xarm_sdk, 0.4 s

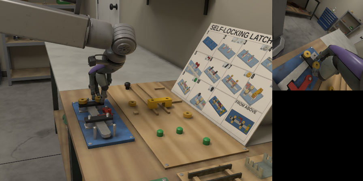R 281 596 45, 0 -1 -100, -98 17 -1, 19, tips 15 29 122, 24 64 123, 6 64 122, -8 29 67, -17 30 58. Base. Camera 920 86 376, -64 68 -35, 72 69 3
arm.set_servo_cartesian([281.1, 595.7, 45.3, -179.7, -0.6, -100.0])
arm.set_gripper_position(177)
arm.move_thumb(14.6, 29.4, 121.8)
arm.move_index(24.1, 63.9, 122.6)
arm.move_middle(5.8, 63.8, 122.4)
arm.move_ring(-7.7, 28.5, 67.2)
arm.move_little(-16.7, 30.4, 58.4)
base.move(0.0, 0.0, 0.0)

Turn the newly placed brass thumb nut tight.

arm.set_servo_cartesian([280.5, 596.1, 45.2, -179.8, -0.1, -152.4])
arm.set_gripper_position(43)
arm.move_thumb(16.5, 41.3, 117.8)
arm.move_index(23.4, 59.7, 121.6)
arm.move_middle(5.6, 59.3, 120.8)
arm.move_ring(-7.8, 28.3, 64.2)
arm.move_little(-16.6, 31.3, 56.7)
base.move(0.1, 0.1, 0.0)
